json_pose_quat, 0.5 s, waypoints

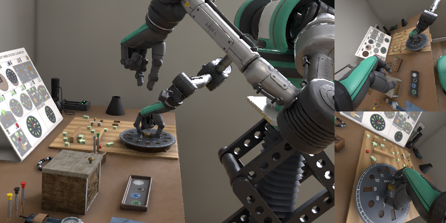R 383 -119 811, 1 2 -100, 87 -50 0, 9, tips 17 30 106, 18 63 108, 7 45 63, -10 43 56, -22 42 50. L 400 231 1063, 0 0 -100, -57 82 0, 13, tips 15 -27 125, 15 -67 126, 7 -44 74, -10 -40 66, -22 -39 60. Base. Camera 386 1011 1206, -5 -97 -26, -99 3 10
{"right": {"position": [0.383, -0.119, 0.811], "rotation": [0.004, -0.865, -0.502, -0.009], "gripper": 0.009, "thumb": [0.017, 0.030, 0.106], "index": [0.018, 0.063, 0.108], "middle": [0.007, 0.045, 0.063], "ring": [-0.010, 0.043, 0.056], "little": [-0.022, 0.042, 0.050]}, "left": {"position": [0.400, 0.231, 1.063], "rotation": [0.000, 0.298, -0.955, 0.000], "gripper": 0.013, "thumb": [0.015, -0.027, 0.125], "index": [0.015, -0.067, 0.126], "middle": [0.007, -0.044, 0.074], "ring": [-0.010, -0.040, 0.066], "little": [-0.022, -0.039, 0.060]}, "base": [0.000, 0.000, 0.000]}

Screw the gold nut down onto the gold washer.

{"right": {"position": [0.383, -0.118, 0.812], "rotation": [-0.001, -0.947, -0.321, 0.001], "gripper": 0.000, "thumb": [0.018, 0.038, 0.103], "index": [0.019, 0.055, 0.104], "ring": [-0.010, 0.044, 0.055], "little": [-0.021, 0.041, 0.051]}, "left": {"position": [0.401, 0.231, 1.063], "rotation": [0.000, 0.298, -0.955, 0.001], "thumb": [0.016, -0.026, 0.124], "ring": [-0.010, -0.039, 0.066], "little": [-0.021, -0.039, 0.059]}}
